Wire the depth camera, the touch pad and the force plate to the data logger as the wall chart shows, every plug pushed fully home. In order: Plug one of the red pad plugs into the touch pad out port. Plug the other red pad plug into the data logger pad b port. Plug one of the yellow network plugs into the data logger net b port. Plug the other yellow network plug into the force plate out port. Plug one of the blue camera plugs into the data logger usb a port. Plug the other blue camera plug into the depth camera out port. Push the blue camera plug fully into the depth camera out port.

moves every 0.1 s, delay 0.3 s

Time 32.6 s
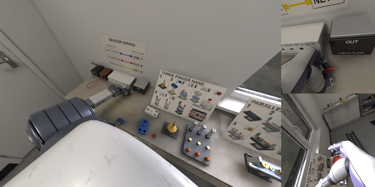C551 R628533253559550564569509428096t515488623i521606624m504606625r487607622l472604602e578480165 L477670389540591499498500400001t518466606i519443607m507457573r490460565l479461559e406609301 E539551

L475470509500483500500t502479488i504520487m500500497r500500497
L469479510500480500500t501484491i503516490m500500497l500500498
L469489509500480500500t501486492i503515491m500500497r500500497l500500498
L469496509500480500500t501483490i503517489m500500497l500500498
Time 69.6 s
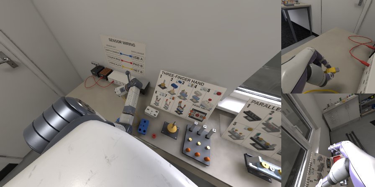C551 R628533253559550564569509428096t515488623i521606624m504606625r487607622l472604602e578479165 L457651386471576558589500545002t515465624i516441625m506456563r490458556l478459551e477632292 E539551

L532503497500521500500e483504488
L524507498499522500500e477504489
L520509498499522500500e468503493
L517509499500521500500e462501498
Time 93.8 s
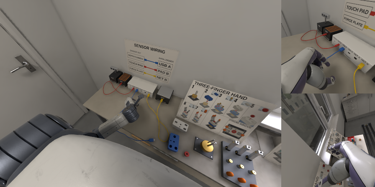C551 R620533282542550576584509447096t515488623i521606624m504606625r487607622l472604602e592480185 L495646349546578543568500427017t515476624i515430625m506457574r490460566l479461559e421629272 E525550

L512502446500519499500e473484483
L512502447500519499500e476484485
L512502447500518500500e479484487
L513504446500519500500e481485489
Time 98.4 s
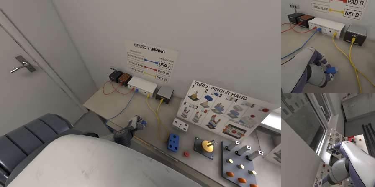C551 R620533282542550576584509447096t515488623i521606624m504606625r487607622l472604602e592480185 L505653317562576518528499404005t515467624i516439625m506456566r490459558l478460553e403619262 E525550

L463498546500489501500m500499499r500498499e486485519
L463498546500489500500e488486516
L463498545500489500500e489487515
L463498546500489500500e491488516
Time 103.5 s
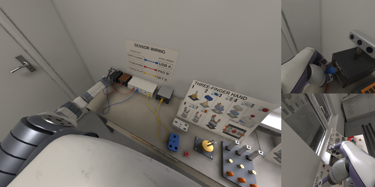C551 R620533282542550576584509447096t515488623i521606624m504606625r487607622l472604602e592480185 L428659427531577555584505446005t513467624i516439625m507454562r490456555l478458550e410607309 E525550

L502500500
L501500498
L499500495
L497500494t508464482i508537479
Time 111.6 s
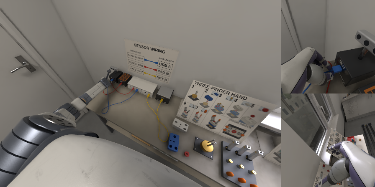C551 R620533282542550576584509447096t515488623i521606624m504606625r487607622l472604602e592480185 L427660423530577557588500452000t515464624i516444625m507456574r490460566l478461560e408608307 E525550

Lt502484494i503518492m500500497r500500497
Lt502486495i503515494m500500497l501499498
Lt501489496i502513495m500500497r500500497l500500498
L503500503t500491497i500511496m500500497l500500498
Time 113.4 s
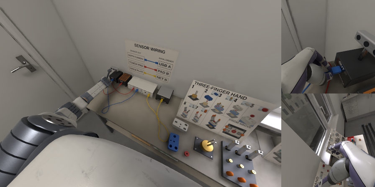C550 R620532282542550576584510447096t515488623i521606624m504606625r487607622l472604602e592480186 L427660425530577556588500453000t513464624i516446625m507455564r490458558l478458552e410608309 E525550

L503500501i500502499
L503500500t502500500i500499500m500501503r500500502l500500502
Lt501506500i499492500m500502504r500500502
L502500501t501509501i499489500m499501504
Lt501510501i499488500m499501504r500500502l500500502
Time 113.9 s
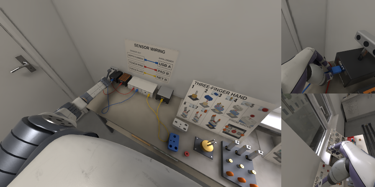C551 R620533282542550576584509447096t515488623i521606624m504606625r487607622l472604602e592480185 L427659424530577556588500453000t514463624i516445625m507456568r490459560l479460554e410608308 E525550

Lt500506501i499489501r500500502
Lt500502500m500500502
Li500499500m500499501r500500502l500500502
Li500501500m500499501
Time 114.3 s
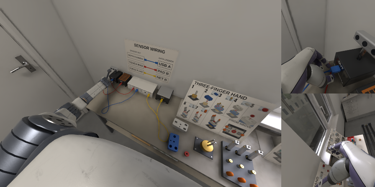C551 R620533282542550576584509447096t515488623i521606624m504606625r487607622l472604602e592480185 L428659424531576557588500452013t515473625i515433625m506457573r490459563l478460557e409608308 E525550

Li500502500r500500502
Lr500501501l500501501
Lr500501501
Lr500501501l501501501
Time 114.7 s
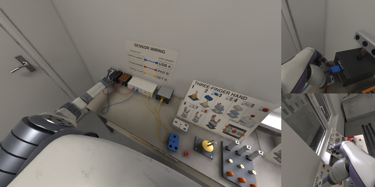C551 R620533282542550576584509447096t515488623i521606624m504606625r487607622l472604602e592480185 L428659424531576557588500452013t515473624i515433626m506457574r490459565l478460559e409608308 E525550

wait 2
L498488496
L495476490t500506500i500495500
L489464481t500515500i500485500
L487460472500501500500e460476480
L494463462500503500500e457472475
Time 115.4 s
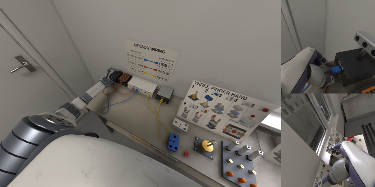C551 R620533282542550576584509447096t515488623i521606624m504606625r487607622l472604602e592480185 L427655423531577557588500452015t515474624i515432626m506457574r490460566l479461560e406606306 E525550

L506471455500506500500e459472472
L518482451500509499500e466476472
L525487452501511499500e472479473
L529490451501512499500e478481475
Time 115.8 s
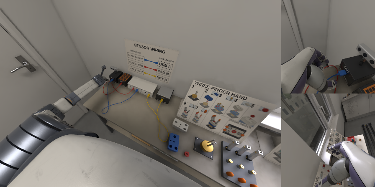C551 R620533282542550576584509447096t515488623i521606624m504606625r487607622l472604602e592480185 L424643412532576556587500451035t515487624i515418626m506456574r490460566l479461560e395600300 E525550

L530490452501511499500e481483476
L530490451500511499500
L529490452500511499500
L526491457501511499500
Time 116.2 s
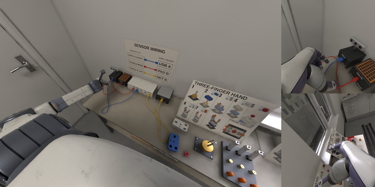C551 R620533282542550576584510447096t515488623i521606624m504606625r487607622l472604602e592480185 L435637391540575552579500438036t515488624i515418626m506456574r490460566l479461560e382590288 E525550

L522493463501509499500e492492482
L517495472500507499500
L512496480500505500500
L507498489500503500500
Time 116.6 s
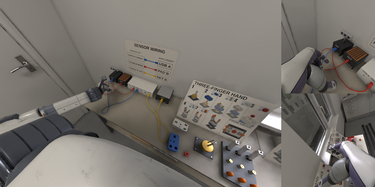C551 R620533282542550576584510447096t515488623i521606624m504606625r487607622l472604602e592480185 L445634374548575547570500428036t515488624i515418626m506456574r490460566l479461560e378587280 E525550

hold
hold
hold
hold
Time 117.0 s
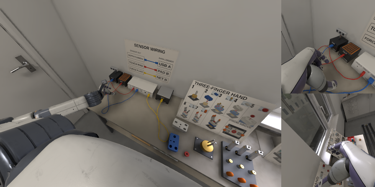C551 R620533282542550576584509447096t515488623i521606624m504606625r487607622l472604602e592480185 L448633369550574545566500425036t515488624i515418626m506456574r490460566l479461560e377586277 E525550

hold
hold
hold
hold
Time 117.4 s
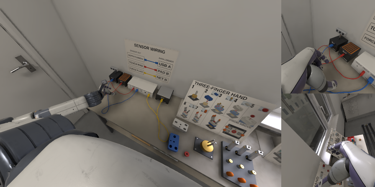C551 R620533282542550576584509447096t515488623i521606624m504606625r487607622l472604602e592480185 L448633369550574544566500425036t515488624i515418626m506456574r490460566l479461560e377586277 E525550

hold
hold
hold
hold
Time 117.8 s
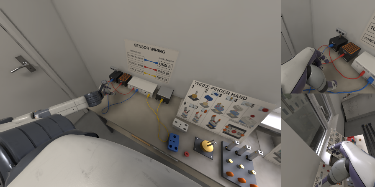C551 R620533282542550576584509447096t515488623i521606624m504606625r487607622l472604602e592480185 L448633369550574544566500425036t515488624i515418626m506456574r490460566l479461560e377586277 E525550

done
